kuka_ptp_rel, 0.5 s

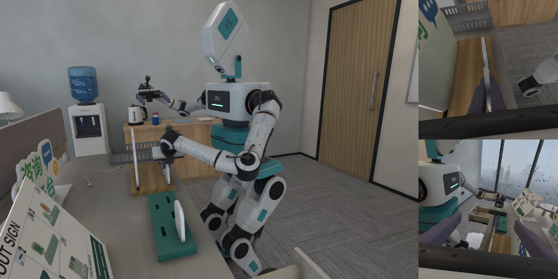R joints 14 70 17 92 -31 101 -59, 351 -323 1104, -1 97 -24, 100 0 -4, 128. L joints 46 29 -53 101 -91 72 -47, 409 -37 827, -14 -74 -66, -98 18 1, 9. Torso joints 287. Base. Camera 729 978 1208, -46 -85 -24, -88 48 -2

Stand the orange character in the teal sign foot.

L: PTP_REL {A1 2.69, A2 0.04, A3 1.04, A4 1.64, A5 1.40, A6 1.92, A7 3.19}
L: GRIP(0.1)
